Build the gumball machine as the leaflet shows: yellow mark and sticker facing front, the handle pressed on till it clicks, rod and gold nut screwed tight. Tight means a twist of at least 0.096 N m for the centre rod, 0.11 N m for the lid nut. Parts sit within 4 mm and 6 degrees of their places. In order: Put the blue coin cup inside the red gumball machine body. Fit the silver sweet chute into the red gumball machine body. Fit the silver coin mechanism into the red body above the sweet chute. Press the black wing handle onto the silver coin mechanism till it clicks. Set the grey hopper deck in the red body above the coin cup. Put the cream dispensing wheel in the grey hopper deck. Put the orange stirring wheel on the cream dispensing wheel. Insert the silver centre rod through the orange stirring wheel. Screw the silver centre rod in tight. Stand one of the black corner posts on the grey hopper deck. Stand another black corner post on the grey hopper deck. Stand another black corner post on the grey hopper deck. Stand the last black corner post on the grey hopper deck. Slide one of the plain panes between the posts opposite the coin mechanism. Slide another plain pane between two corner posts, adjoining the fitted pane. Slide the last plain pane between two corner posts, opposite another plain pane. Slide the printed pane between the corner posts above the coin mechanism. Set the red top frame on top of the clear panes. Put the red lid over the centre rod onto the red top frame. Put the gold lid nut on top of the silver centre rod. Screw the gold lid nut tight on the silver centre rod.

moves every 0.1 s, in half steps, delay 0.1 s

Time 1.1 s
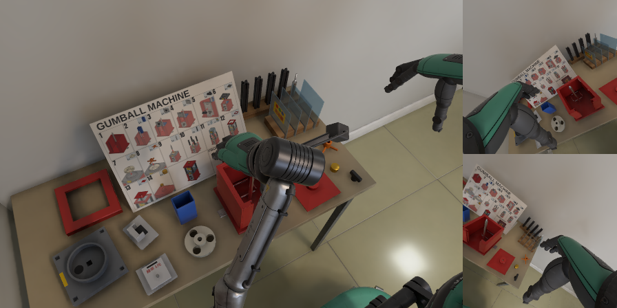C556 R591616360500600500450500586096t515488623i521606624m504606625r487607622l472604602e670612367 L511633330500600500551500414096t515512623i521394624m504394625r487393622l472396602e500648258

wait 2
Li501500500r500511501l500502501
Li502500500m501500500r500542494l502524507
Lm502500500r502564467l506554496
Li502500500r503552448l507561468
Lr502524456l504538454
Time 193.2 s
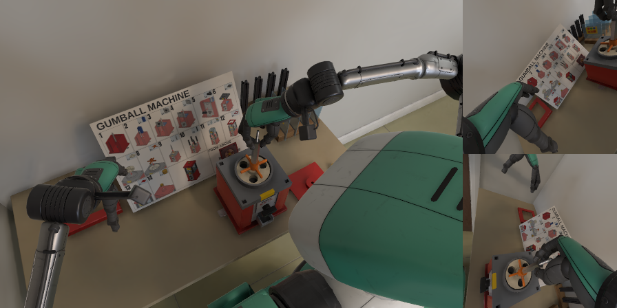C556 R518652364498600500403498525007t510537624i524557625m506561626r491540563l479539557e626611378 L445650326500600501510501400096t515516621i521392623m504390623r487389619l472392600e443633224

R500498503500552500500t510523491i497490496m499486494r500500497l500500498
R500498503500552500500t511524490m499485493r499500497l500500498
R501498504499552499500l500500498
R503498506499552499500r500501497l500501498e462464490
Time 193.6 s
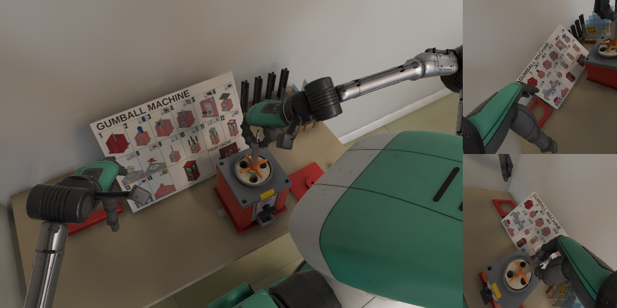C556 R518652363498600501418498558006t511537624i524555624m506562626r491540560l479540554e621605376 L445650326500600501510501400096t515516621i521392623m504390623r487389619l472392600e443632224

R503498506501550499500
R503498506501534499500
Rt513522491m499484493r499501499l500501499
hold
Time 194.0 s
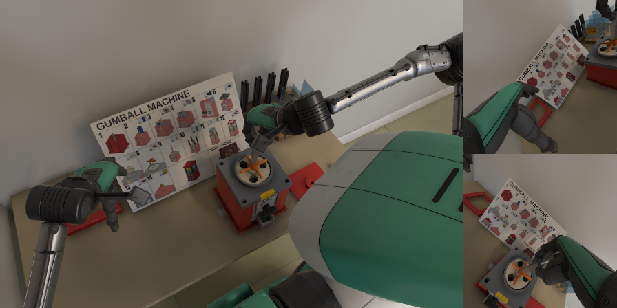C556 R518653363498600501440498580004t509539623i524554624m506561626r491541557l479541552e614599375 L444650326500600501510501400096t515516621i521392623m504390623r487389619l472392600e443632224

R503500503500500500500t515522491m499484492r499502499
hold
Rt516523491
hold
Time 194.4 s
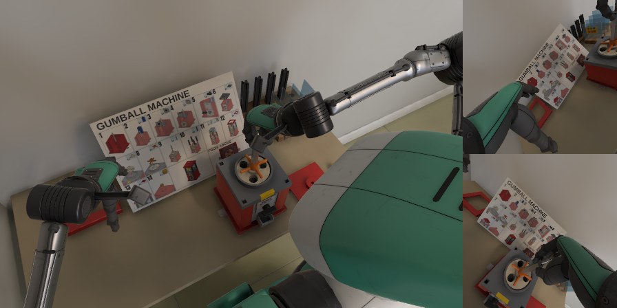C556 R518653363497600501440497580003t509539623i524554624m505560625r490542556l478541551e614599375 L445650326500600501510501400096t515516621i521392623m504390623r487389619l472392600e443632224

Rt517522491i497492497m501486493
Rt512519492i497493497m501488494
R504498507499498499500t506508498i499497499m500495498
R506496509497494497500t499500500i500500499m499500500
R507496510497490497500t500499500i500501500m499501500
R506498509499488499500t500498500i500502500m500502500
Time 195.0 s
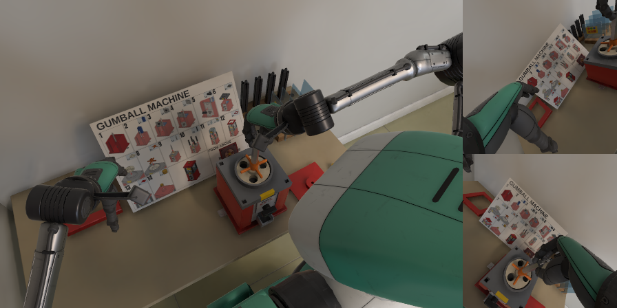C556 R518652363498600500438499578005t508538624i525555624m505561626r490542556l478541551e614599375 L444650326501600501510501400096t515516621i521392623m504390623r487389619l472392600e443632224

R506498509499482499500t501498500i500502500
R504498507499476499500t501496500i500504500m500504500
R503500506500460500500t503492500i499509500m500506499r500498503l501498503
R503500503500442500500t504492500i498510500m501504499r500498506l500498505e540534506
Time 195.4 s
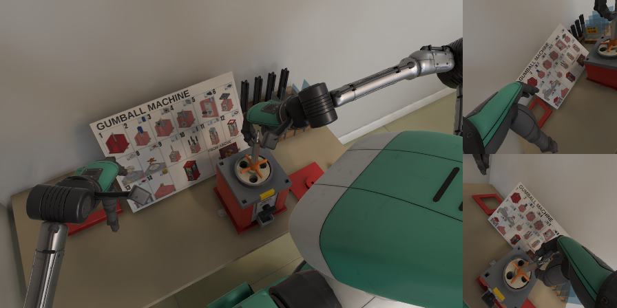C556 R518652364499600500427499568013t509534624i526559625m505564626r490542556l478541551e617602376 L445650326500600501510501400096t515516621i521392623m504390623r487389619l472392600e443632224

R504500501500422500500t504495501i498509501m501501500r500499504l500499504
R503500500500406500500t503498501i499503501r500500502l500500502
R500500500500398500500i499499500m501499500r500500502l500500502e517546511
R497500500499396501500
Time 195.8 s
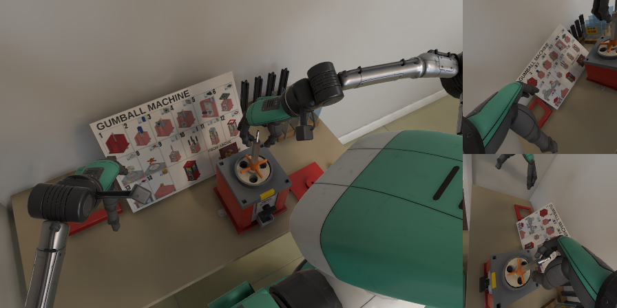C556 R519652364500600501401500517025t514528625i524568626m506567625r490541561l478540556e625611377 L445650326500600501510501400096t515516621i521392623m504390623r487389619l472392600e443633224

R497498500499396501500t501500500r500500502
R499500501499400501500r500500502l501500502
R500498500499430501500r500500502
R499498499499468501500r500500502
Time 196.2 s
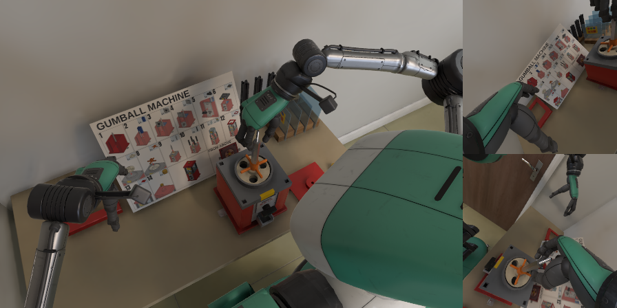C556 R518652365499600501414500449024t515528625i523567625m506566625r490541564l478539558e621619381 L445650326500600501510501400096t515516621i521392623m504390623r487389619l472392600e443632224

Rr500500502l500500501
hold
hold
hold
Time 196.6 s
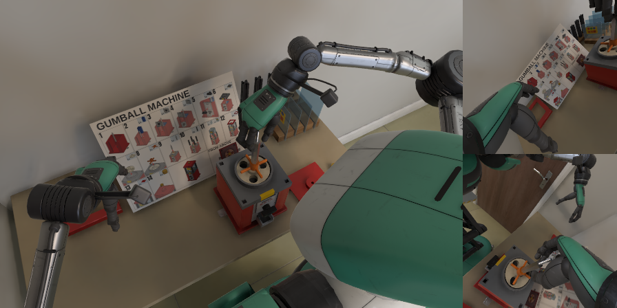C556 R518652364499600501418499443024t515528625i523567625m506566625r490540566l478539559e619621382 L445650326500600501510501400096t515516621i521392623m504390623r487389619l472392600e443632224

R499502499497502500500t500505500i500497501m500496501
R499502496497506500500t500506500m500495501
R500500497497512500500i500496500m500495500
R500498497500520500500t500505500i500494500m500493500e514486494
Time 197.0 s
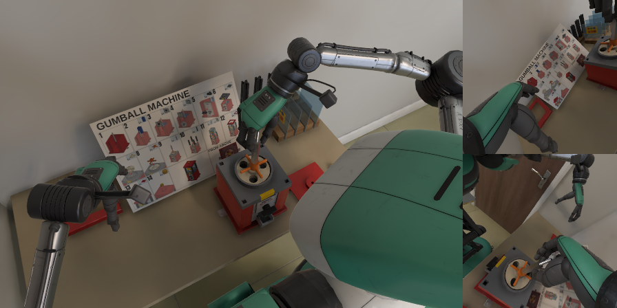C556 R518653364499600499416499445016t515532625i523564626m506562626r490540566l478539559e619621382 L445650326500600501510501400096t515516621i521392623m504390623r487389619l472392600e443632224

R500498500500532500500t500505500i500494500m500498499
R500498500500544500500t500501500i500495500
R503500500500566500500t500500499i500494499
R503500500500582500500i500493499
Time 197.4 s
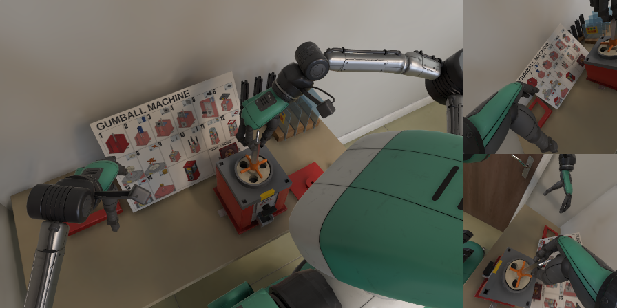C556 R518653364499600499405499469012t514534625i524558626m507562626r490540566l478539559e622618381 L445650326500600501510501400096t515516621i521392623m504390623r487389619l472392600e443633224

R501500499500576500500t501508498i500497499m500496499e517460483
R501500501501562501500t502517495i498493497m499492496r500500498l501500498
R501500501501554501500t503525491i497490495m499487494r500500497
R501500504500552500500t502518494i498492497m499489495l501500497
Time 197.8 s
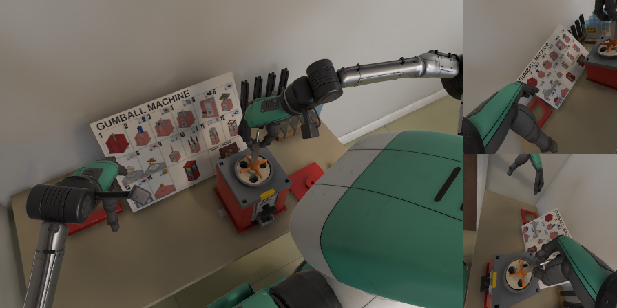C556 R518653363498600500402498520007t514536624i524556625m506561626r490540565l479539558e626611377 L445650326500600501510501400096t515516621i521392623m504390623r487389619l472392600e443632224

R501498504500552497500t503518494i498492497m499488495r500500497
R501498504500552497500t504520492i498491496m499487494r500500497l501500498
R503498506500552500500t506522491i497490496m499485493l501500498e473464490
R503498506500554500500i498492497r500500497l500500498
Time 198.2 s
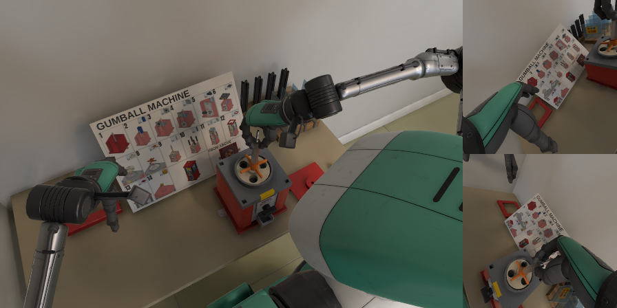C556 R518653363498600500415499553006t511538624i524554624m506562626r490540561l479539556e622606376 L444650326500600501510501400096t515516621i521392623m504390623r487389619l472392600e443632224

R504498507501554499500t508522491m499484493l500500498
R504498507501550499500t509522491m499483492r500501497l500500498
R504498507501532499500
Rt510521492r500501498l500501498
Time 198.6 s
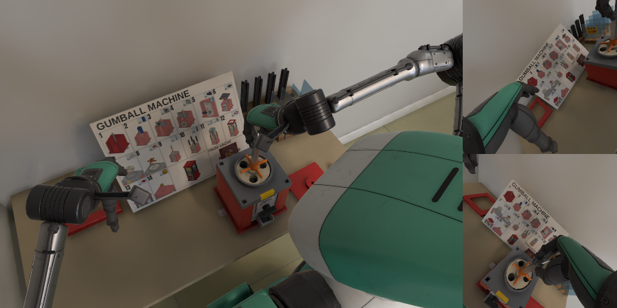C556 R518653363497600500439498579003t510539623i524553624m505562626r490541558l479540553e615599375 L445650326500600501510501400096t515516621i521392623m504390623r487389619l472392600e443632224

R503500503500498500500
hold
Rt512521492r500501499l500501499
hold
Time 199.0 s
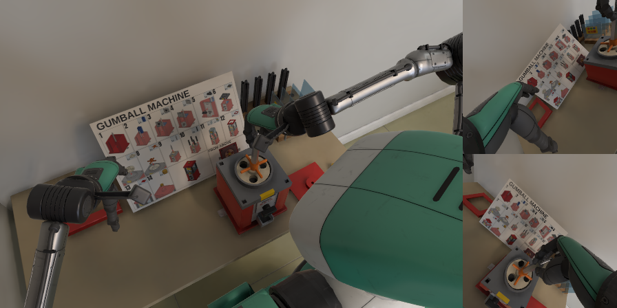C556 R518653363497600501439497579003t510539623i524553624m505562625r490541557l478541552e614599375 L445650326500600501510501400096t515516621i521392623m504390623r487389619l472392600e443632224

Ri497493497
R503500503499502499500t513521491r499501499l500501500
R501500504500514500500
R501500504500528500500
R501500504499538499500
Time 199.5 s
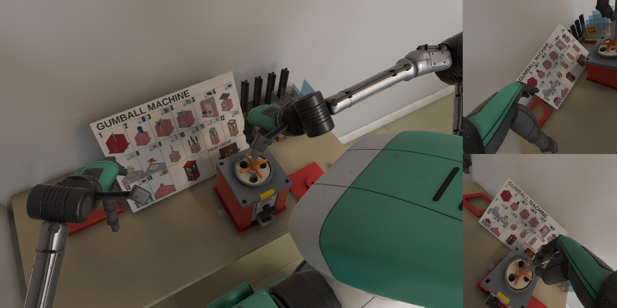C556 R517653363497600501442497581003t510539623i524553624m505562625r490543556l478542551e613598374 L445650326500600501510501400096t515516621i521392623m504390623r487389619l472392600e443632224

R501500504499540499500
R501500504500540500500t516521491m500483492e462476487
R501498504500540500500
R503498506499528499500t519522491i499496498
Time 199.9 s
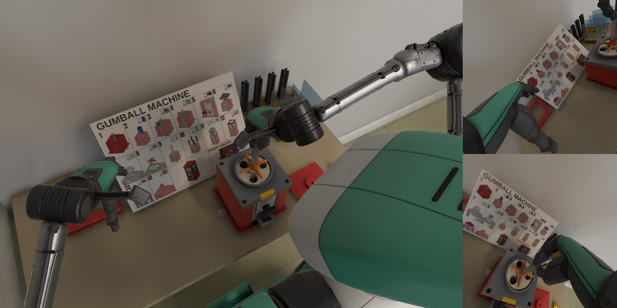C556 R517653362496600501465498594002t507539623i523550623m505562626r489543556l478542551e606594373 L445650326500600501510501400096t515516621i521392623m504390623r487389619l472392600e443632224

R504498504499514499500
hold
R504498504
Rt517519493i499498499m500485493
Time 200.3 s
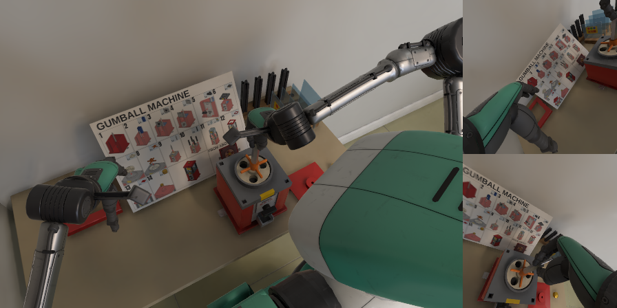C556 R517653362496600501476498597001t507540623i523549623m505562626r489543556l478542551e603593372 L445650326500600501510501400096t515516621i521392623m504390623r487389619l472392600e443632224

R504500504t508508498i499499499m500493497
Rt500499500i500501500m500501500
R504502504
Rt501498500i500502500m500501500
R504494504t502498500i500504500m500502500
R504484504t502495500i501508501m500504500r500500501
R504468504t506487501i502515502m501510499r501498503l500500503
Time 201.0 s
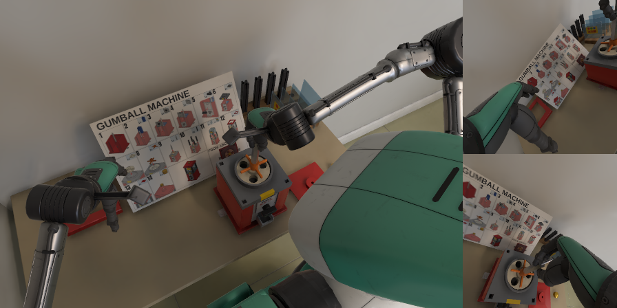C556 R517653362496600501477498597005t505537623i523549622m505565626r489543556l478542551e602593372 L444650326500600501510501400096t515516621i521392623m504390623r487389619l472392600e443632224

R507454504t509484501i500522502r500498506l501498505
R514446509499500501500t507490502i500520502m501504500r500499504l501497506
R524444516497498503500t504497501i499508501m501498500r500500502l501499503
R544452533496496507500i500499500m501496500r500500502l500500502e575510499
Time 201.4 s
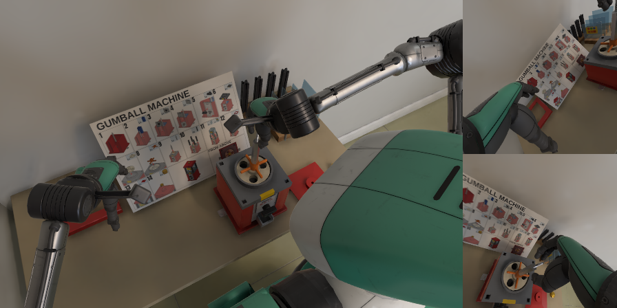C556 R518645364496600501477498597035t514522624i524571625m505574625r490541561l478540556e605591371 L445650326500600501510501400096t515516621i521392623m504390623r487389619l472392600e443632224

R559466551494496511500t501502500i500496500l500500502e600528502
R572484570493494516500r500500502e615554505
R574494587493494516500r500500502e617570502
R567498599493494516500r500500502l501500501e602572495
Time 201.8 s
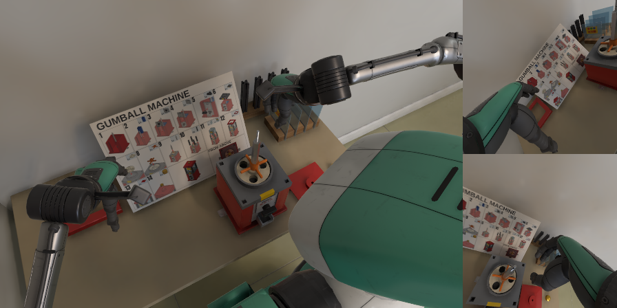C556 R529637374488599497474500597031t515524624i524570625m506570625r490541563l478540558e624597371 L445650326501600501510501400096t515516621i521392623m504390623r487389619l472392600e443633224

R554500606493494516500r500500502e582566489
R547500611494496514500
R544502613494496514500l500499501
R543500615496496516500
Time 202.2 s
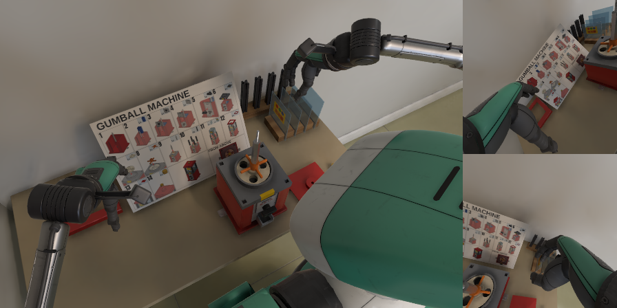C556 R541637395478597491470502595031t515524624i524570625m506570625r490541565l479540559e642611369 L445650326500600501510501400096t515516621i521392623m504390623r487389619l472392600e443633224

R544502616496496516500
R542510613497496514500
R536520608497498514500
R526538601498498513500e497514506
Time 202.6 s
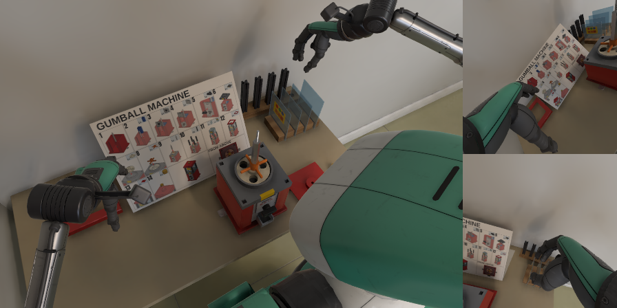C556 R550638419468594486466502594031t515524624i524570625m506570625r490541565l478539560e648619368 L445650326500600501510501400096t515516621i521392623m504390623r487389619l472392600e443633224

R518554595499498510500e489510511
R512570589499498510500e483516517
R508582585500498508500e477518520
R506590583499498507500
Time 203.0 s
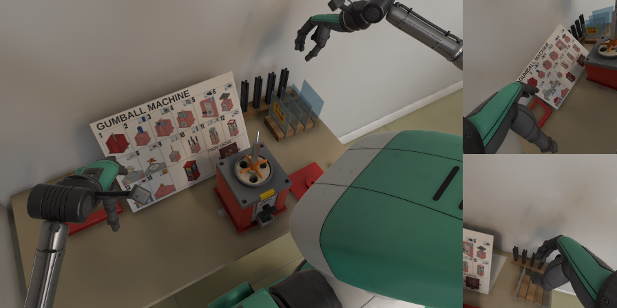C556 R554648440462591484464502593031t515524624i524570625m506570625r490541565l478539560e646622371 L445650326500600501510501400096t515516621i521392623m504390623r487389619l472392600e443632224

R505590582499500507500
R502590579501500507500
R501586575501500507500
R498576564500500506500
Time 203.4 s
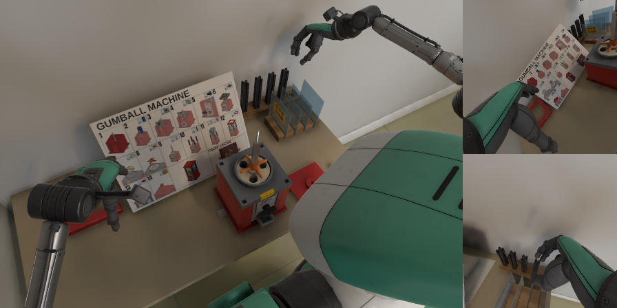C556 R556667457458589482463501593031t515524624i524570625m506570625r490541565l478539560e638627376 L445650326500600501510501400096t515516621i521392623m504390623r487389619l472392600e443633224

R495562547500500506500
R491542528
R491524511
R493510501
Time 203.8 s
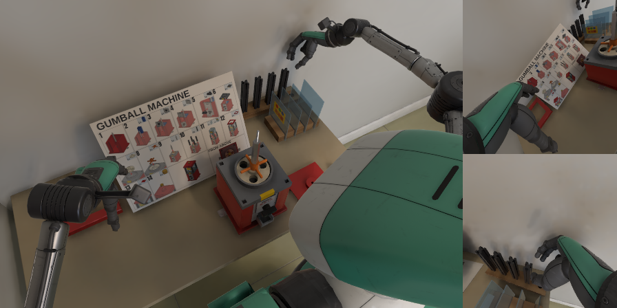C556 R556681468455587482463500593031t515524624i524570625m506570625r490541565l478539560e629634381 L445650326500600501510501400096t515516621i521392623m504390623r487389619l472392600e443633224

hold
hold
hold
hold
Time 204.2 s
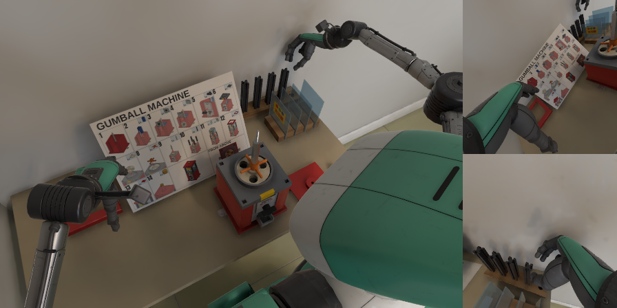C556 R556682468455587482463500593031t515524624i524570625m506570625r490541565l478539560e628635381 L445650326500600501510501400096t515516621i521392623m504390623r487389619l472392600e443632224

hold
hold
R500498500
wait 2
R496504499500498500500
R493510496
R487518493501498501500
R484524493
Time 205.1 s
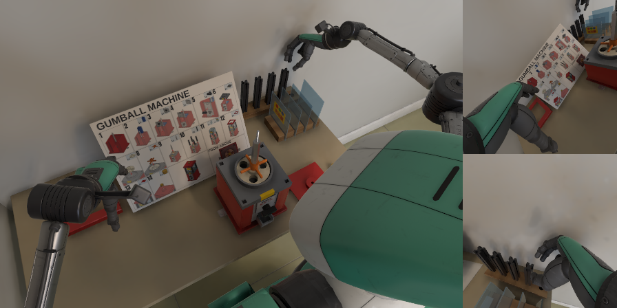C556 R555683468455587482462500592031t515524624i524570625m506570625r490541565l478539560e628635381 L445650326500600501510501400096t515516621i521392623m504390623r487389619l472392600e443632224

R483528491e494504503
R484526493e493504504
R487520496501498501500e493508504
R492514497e496506501
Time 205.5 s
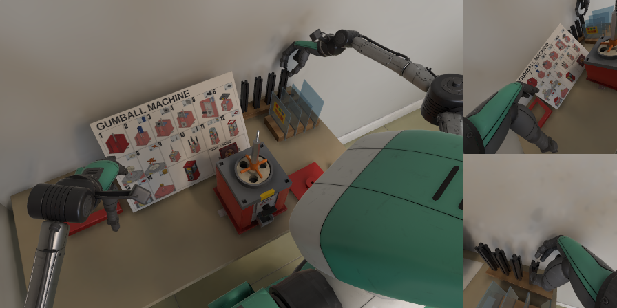C556 R551688466454587482462499592031t515524624i524570625m506570625r490541565l478539560e627636381 L445650326500600501510501400096t515516621i521392623m504390623r487389619l472392600e443633224

hold
hold
hold
hold
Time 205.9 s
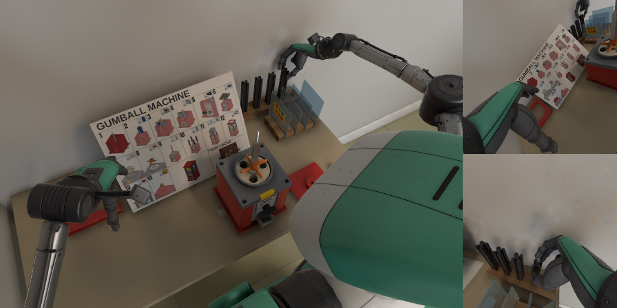C556 R550690466454587482461498592031t515524624i524570625m506570625r490541565l478539560e626637381 L445650326500600501510501400096t515516621i521392623m504390623r487389619l472392600e443632224

Rt500503500i500498500m500498500
Rt500509500i500493500m500492500
Rt500511500i500489500m500488500
Rt500503499i500499500m500499500
Rt501512497i499496499m500496498r500500499l500501498
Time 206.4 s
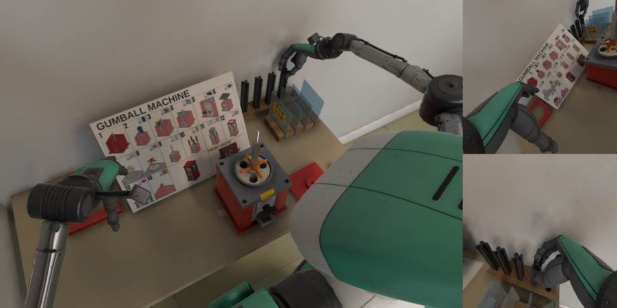C556 R550690466454587482461498592017t515530625i524563625m507562626r490541565l478539560e626637381 L445650326500600501510501400096t515516621i521392623m504390623r487389619l472392600e443633224

R499500499t502523491i498492497m499492495r500500497l501500497
R499498499t503528489i498486496m499486494l501501497
R500492500t503525489i498486495r500500497l501501497
R501484499t503525490i498485495m499485494r500500497
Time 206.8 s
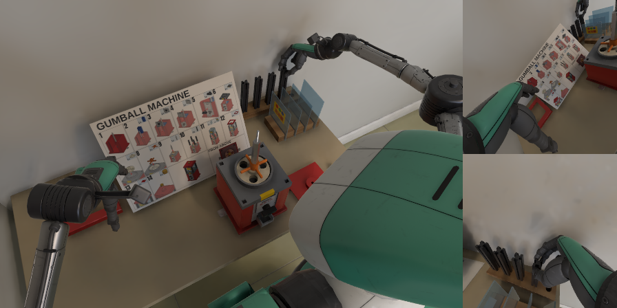C556 R550690466454587482461498592014t515534624i524563625m506563625r490541563l479539557e627637381 L445650326500600501510501400096t515516621i521392623m504390623r487389619l472392600e443633224

R501472499l500500498
R500460497t503526489r500500497l500500498
R501442493m500487494l500500498
R503426489
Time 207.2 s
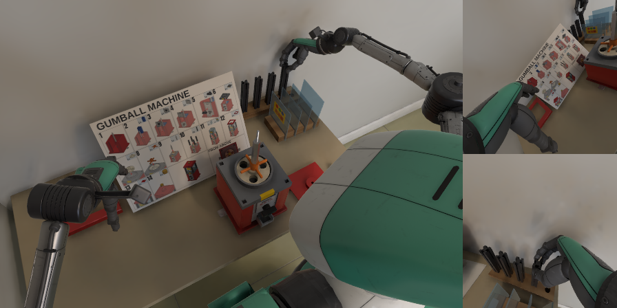C556 R550684465454587482461498592014t515534624i524563625m506562625r490541560l479540554e627635381 L445650326500600501510501400096t515516621i521392623m504390623r487389619l472392600e443633224

R507408482r500501498l500501498
R510396476e526456486
R512386472497500500500
R512380469i498487495r500501498l500501499
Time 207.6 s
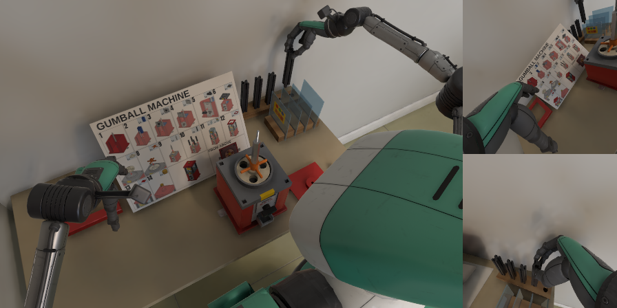C556 R552664462454587483461498592014t515534624i524562625m507562625r490541557l478541552e632628379 L445650326500600501510501400096t515516621i521392623m504390623r487389619l472392600e443632224

R512380469
R510378470
R509378469499498499500e499456490
R506384463
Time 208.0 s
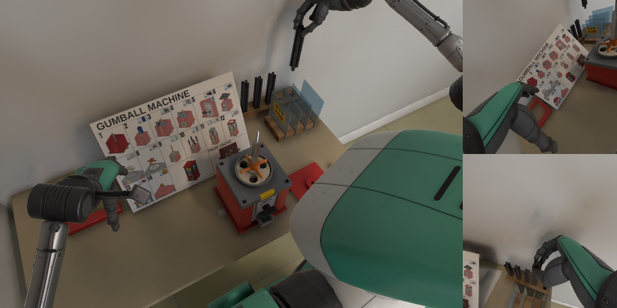C556 R554639455454587482461499592014t515534624i524562625m507562625r490542556l478542551e636621376 L445650326500600501510501400096t515516621i521392623m504390623r487389619l472392600e443632224

R495402452499498501500
R482424439499496501500
R467452423
R454474408
